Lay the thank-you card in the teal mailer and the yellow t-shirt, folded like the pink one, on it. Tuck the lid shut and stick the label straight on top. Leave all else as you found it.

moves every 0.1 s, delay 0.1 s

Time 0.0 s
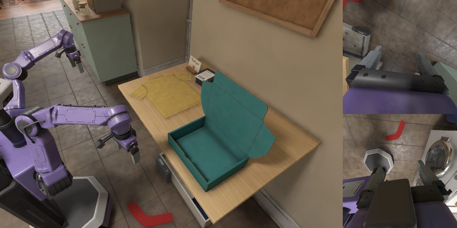C545 R454672364500600500573500432094e372632373 L342678536500600500427500568094e281650485

hold
R500501500 L500498500
Re499495502 L500494500e500494500
Re499491503 L500490500e500490500
R500499500e499488504 L500487500e499487500
Re499489504 L500489500e499488500
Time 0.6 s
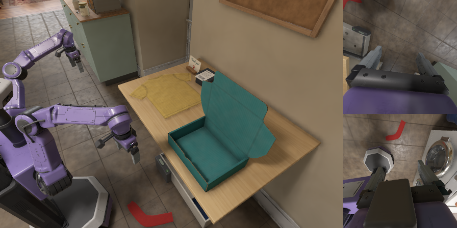C545 R454673364500600500573500432094e372631373 L342677536500600500427500568094e281648485

L500493500
hold
hold
hold
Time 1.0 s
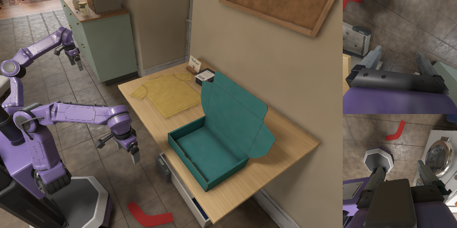C545 R454672364500600500573500432094e372628374 L342674536500600500427500568094e281645485

hold
R500497500 L500496500
R500492500e500493500 L500492500e500493500
R500486500e500486500 L500486500e500487500
R500480499e500479500 L500480499e499480501
R500475499e500475500 L500475499e500475500
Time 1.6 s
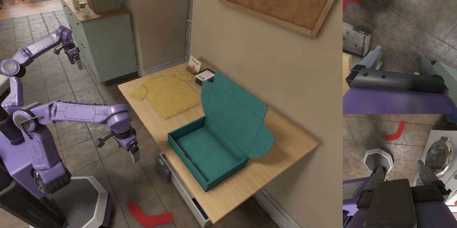C545 R454670364500600500573500432094e372626374 L342672536500600500427500568094e281644484

R500470500e500472499 L500469500e502472499
R500466500e500471498 L500466500e503469498
R500467500e500470498 L500467500e502470499
R500469500e500470499 L500469500e501470499
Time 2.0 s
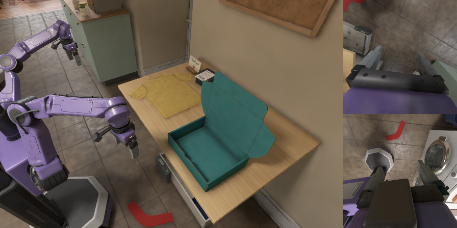C545 R454662364500600500573500432094e372618374 L342663536500600500427500568094e281636484

R500471500e500471500 L500471500e500471500
R500471500e500471500 L500471500e500471500
R500470500e500471500 L500470500e500471500
R500471500e500471500 L500471500e500471500
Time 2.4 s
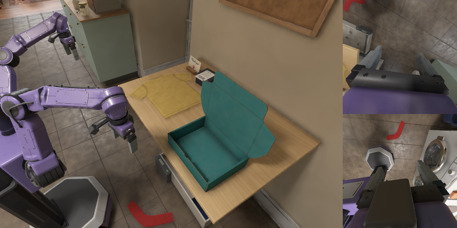C545 R454652364500600500573500432094e372609374 L342654536500600500427500568094e282626484

R500470500e500471500 L500470500e500471500
R500472500e500471500 L500471500e500471500
R500471500e500471500 L500470500e500471500
R500472500e500471500 L500471500e499471500
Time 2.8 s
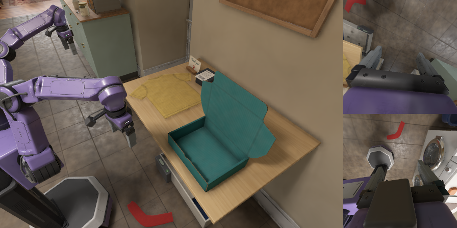C545 R454643364500600500573500432094e372600374 L342644536500600500427500568094e282617484

R500470499e500471500 L500470500e500470500
R500471499e500471500 L500472500e499471500
R500471500e500471500 L500471500e500471500
R500472500e500471500 L500472500e499471500
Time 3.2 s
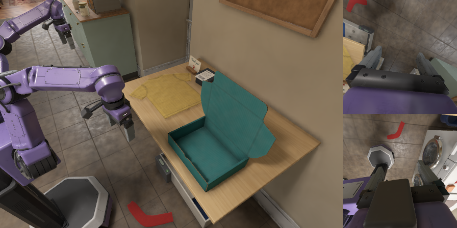C545 R454634364500600500573500432094e372591374 L342635536500600500427500568094e282608484

R500472500e499471500 L500472500e499471500
R499470500e500471500 L500471500e500471500
R499471500e500471500 L500471500e500471500
R500471500e500471500 L500470500e500471500
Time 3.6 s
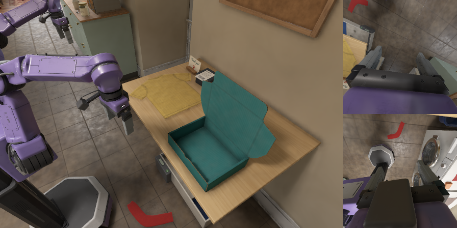C545 R454625364500600500573500432094e372582374 L342627536500600500427500568094e282599484

R500472500e500471500 L500471500e499471500
R500471500e500471500 L500470500e499471500
R500471500e500471500 L500471500e499471500
R500472500e500471501 L500473500e498471500
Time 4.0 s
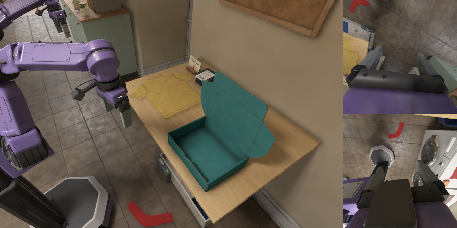C545 R454616364500600500573500432094e372573374 L342618536500600500427500568094e282590484

R500475500e500471502 L500476500e496472502
R500481500e500475502 L500481500e496477502
R500487500e500483502 L500487500e497484501
hold
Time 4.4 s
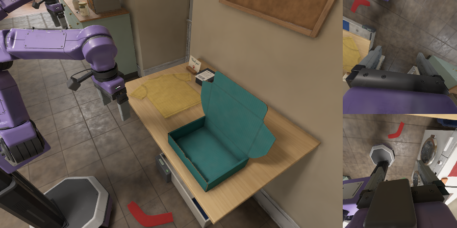C545 R454608364500600500573500432094e372564374 L342610536500600500427500568094e281582485

hold
hold
L500498499
hold
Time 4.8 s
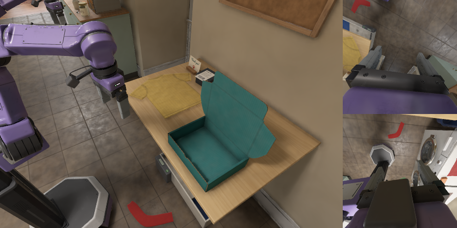C545 R454607364500600500573500432094e372562375 L342608536500600500427500568094e281580485

hold
hold
B502500500
B512500500
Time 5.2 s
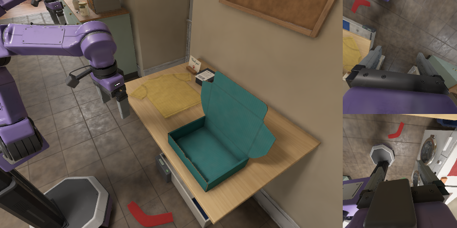C545 R454607364500600500573500432094e372562375 L342608536500600500427500568094e281580485

B527500500
B542500500
B551500500
B553500500
